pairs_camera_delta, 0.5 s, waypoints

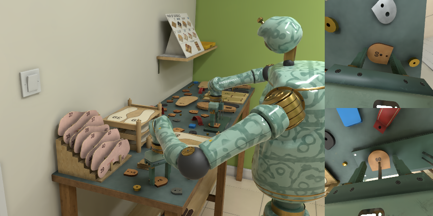R 284 77 1810, -2 96 29, 38 -26 89, 72. L -10 270 1249, -2 95 30, -80 16 -58, 61. Base. Camera 645, 2 -95 -30

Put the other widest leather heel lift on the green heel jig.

R: position x=-11 y=-87 z=-35 rotation rx=+0.6 ry=-10.3 rz=-0.8 | L: position x=+2 y=-80 z=-25 rotation rx=+0.0 ry=+0.0 rz=+0.1 grip=-10 | base forward=+0 left=+0 turn_left=+0.0
